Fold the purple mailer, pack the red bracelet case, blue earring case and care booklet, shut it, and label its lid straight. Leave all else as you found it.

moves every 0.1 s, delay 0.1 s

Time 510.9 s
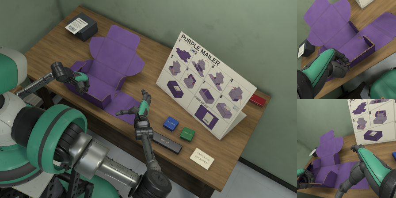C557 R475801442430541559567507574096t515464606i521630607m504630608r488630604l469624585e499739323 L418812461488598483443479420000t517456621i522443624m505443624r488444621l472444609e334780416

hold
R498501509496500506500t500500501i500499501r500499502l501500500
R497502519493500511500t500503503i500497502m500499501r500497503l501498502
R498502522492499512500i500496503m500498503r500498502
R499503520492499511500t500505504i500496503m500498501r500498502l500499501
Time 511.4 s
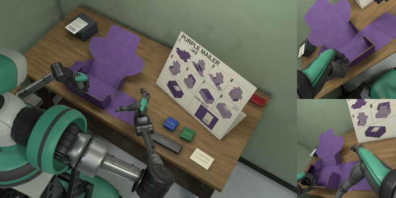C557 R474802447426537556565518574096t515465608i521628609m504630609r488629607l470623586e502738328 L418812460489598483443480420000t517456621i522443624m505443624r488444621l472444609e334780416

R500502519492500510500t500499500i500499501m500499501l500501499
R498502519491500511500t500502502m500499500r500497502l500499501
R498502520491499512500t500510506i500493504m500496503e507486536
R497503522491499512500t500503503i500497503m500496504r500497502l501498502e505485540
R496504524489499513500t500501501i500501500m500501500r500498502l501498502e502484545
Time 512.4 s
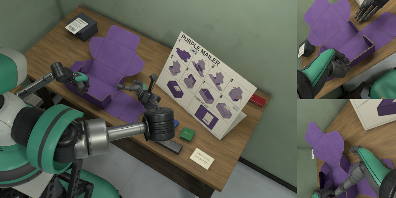C557 R470804470412515545542567561096t515473614i521621615m504623615r488622612l471620590e506724371 L418812460488598483443480420000t517456621i522443624m505444624r488444621l472444609e334780416

R484500517496500504500t500515506i500492503m500495501
R482500513498501501500t500499499i501500500m501500500
R482500512498500501500t500504502i500497502m500498502
R485500509t500492497i500504499m500501501
R492499505i500503499
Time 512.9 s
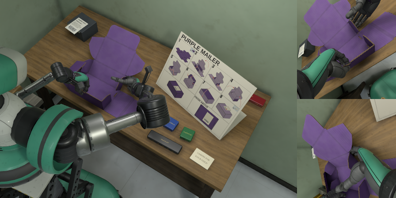C557 R462804479410511543537574556096t515479617i521616617m504620616r488621613l472617592e501723382 L418812460489598483443480420000t517456621i523443624m505444624r488444621l472444609e334780416

Ri500503498
hold
Ri500501499
Li497523489r500501500
Ri501500500
R496499495505500497500i500500501
R493498490511500493500
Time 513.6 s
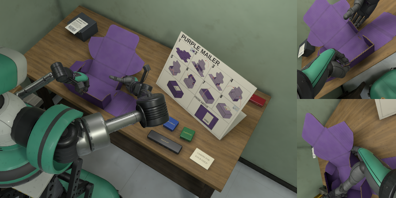C557 R461804479411512543537574556096t515474615i521620615m504620617r488621613l472617592e501723383 L418812460489598483443480420000t517456621i521443624m505443624r488444621l472444609e334780416

R491497487514501491500i500499500 Lr500503499
R491497486515501491500
R491498486514500491500
R491500486514500492500
R491501487515500492500
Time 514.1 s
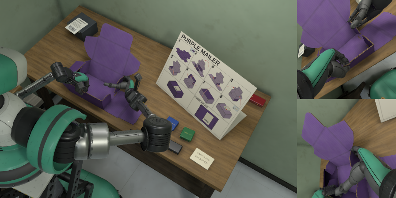C557 R456803473413515547547553571096t515473615i521620615m504620617r488621613l472617592e503737366 L418812460489598483443480420000t517456621i521443624m505444624r488445621l472444609e334780416

R491502486515500492500i500498501
R491502486515500491500
R490503487514500492500
R493503491510500495500i501498502
hold
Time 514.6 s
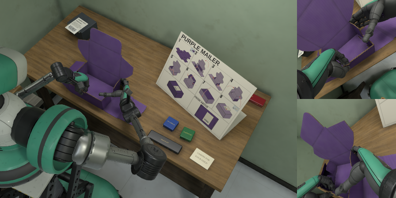C557 R452805466415516551553525581096t515473615i521621614m504620617r488621613l472617592e497753350 L418812460489598483443479420000t517456621i521444624m505444624r488444621l472444609e334780416

Ri501497502
hold
hold
R499499500500500500500
R499500500i500497502
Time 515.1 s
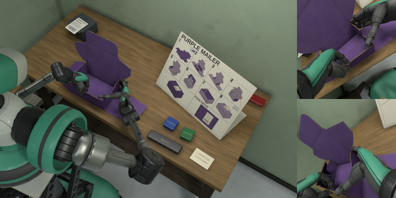C557 R451805465416515552554521582096t515473615i521620615m504620617r488621613l472617592e495755348 L418812461489598483443480420000t517456621i521444624m505444624r488445621l472444609e334780416

R498504497504500498500
R496509495508499495500
R497511496511499493500
R498510499512499492500
R498509499508499494500i501496501
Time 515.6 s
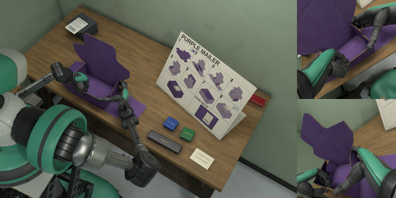C557 R451808464416515553554507584096t522473615i521620616m504620617r488621613l472617592e492759347 L418812460488598483443479420000t517456621i521443624m505444624r488445621l472444609e334780416

R498507499504500497500t492501500
R498505499502500498500t488501501
Rt485501501
Rt483501501i500499501
Rt481501500
Rt481503501i500501499m500498501r500498501l500499501
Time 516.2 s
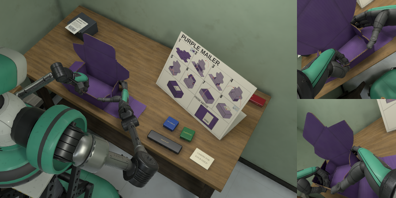C557 R451809464417515553554502584096t528473614i521619615m504620617r488621613l472617592e490760348 L418812460488598483443479420000t517456621i521444624m505444624r488445621l472444609e334780416

Rt486504502i500499500r500495504l500495505
R500506498t489507503i500498501
Rt489507504
Rt489507504i500497502m500499500
Rt488507503i501496502m500498500r500497501
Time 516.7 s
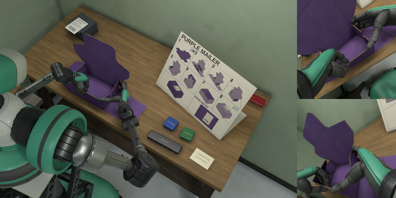C557 R451809464416515553554503584096t527476616i520620615m504619618r488617616l472613596e491760347 L418812460489598483443480420000t517456621i521443624m505444624r488445621l472444609e334780416

R500505498t488507503
Rt488507503i500495502m500498501l500499501
Ri500496502
hold
Rt487506503i500497502m500499501
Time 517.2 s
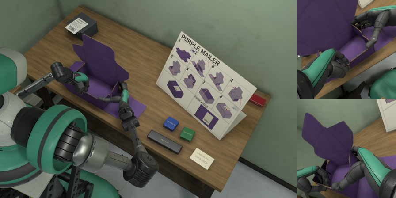C557 R451809464416515553554502584096t529481618i521617616m504616618r488615617l472611597e491760347 L418812461489598483443480420000t516456621i521443624m505444624r488445621l472444609e334780416

Rl500499501
Ri500496502m500498501
Rt487507503i500496502l500498501
hold
hold
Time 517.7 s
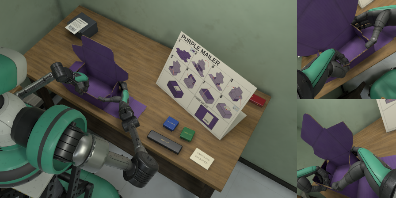C557 R451809463416515553554501584096t529482618i521615617m504615619r488615617l472610599e491760347 L418812460488598483443480420000t516456621i521443624m505444624r488445621l472444609e334780416

Rm500499501 Lt503474486i499519491m500509496r500502500
Rt487507503i500497502 Lt501489495i499507497m500503498r500501500
Lt500501500i501500500m500499500r500499500
Ri500496502m500498501 Li502499500l500498500
Rt487509503i500495502m500497501l500499501 Ll500499500
Lt501500500i500499500m500499500r500499500l500498500
